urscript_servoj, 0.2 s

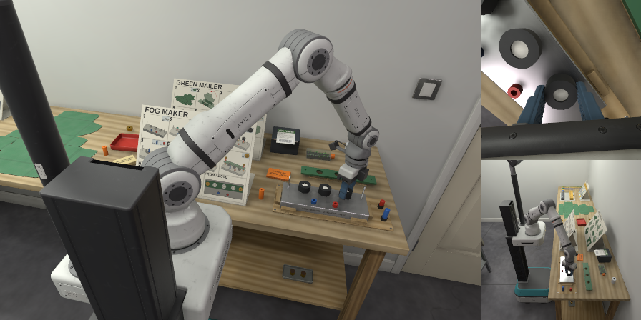R joints 52 48 92 0 40 -109, 420 -464 61, -1 0 -100, 84 -55 0, 40. Torso joints 588. Base. Camera -433 -248 734, 81 15 -57, 20 -98 3
servoj([0.9104, 0.8429, 1.6111, -0.0068, 0.6902, -1.8968])
rq_move(162)
set_torso([0.588])
set_base([0.000, 0.000, 0.0000])

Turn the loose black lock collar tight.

servoj([0.9104, 0.8438, 1.6101, -0.0066, 0.6906, -1.8620])
rq_move(254)
set_base([0.000, 0.000, 0.0001])
